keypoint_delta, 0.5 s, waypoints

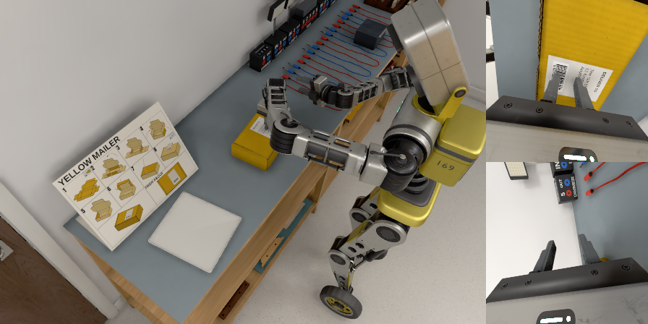R 225 1039 1153, -66 28 70, 25 96 -15, 45. L 107 1103 979, -1 100 1, -86 -1 51, 28. Base. Camera 1184, 0 80 60, 100 0 0

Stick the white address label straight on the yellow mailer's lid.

R507499519499503499500502499 L492459485481500511525499485 B500500500
